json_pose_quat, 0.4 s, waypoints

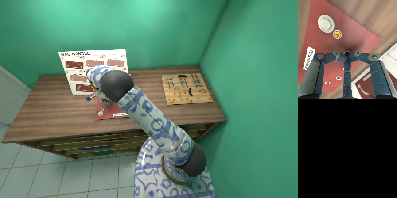R 478 379 29, -1 0 -100, 100 0 -1, 2, tips 0 -9 132, 8 4 132, -7 4 132. Base. Head -6 56. Camera 11 144 710, 56 -6 -82, -10 -99 0
{"arm": {"position": [0.478, 0.379, 0.029], "rotation": [0.002, -0.706, -0.708, 0.002], "gripper": 0.002, "thumb": [0.000, -0.009, 0.132], "index": [0.008, 0.004, 0.132], "middle": [-0.007, 0.004, 0.132]}, "base": [0.000, 0.000, 0.000], "head": [-0.101, 0.970]}

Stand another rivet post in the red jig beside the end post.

{"arm": {"position": [0.478, 0.378, 0.018], "gripper": 0.000, "thumb": [0.000, -0.007, 0.131], "index": [0.003, 0.002, 0.128], "middle": [-0.002, 0.001, 0.129]}, "base": [0.000, 0.000, 0.001]}
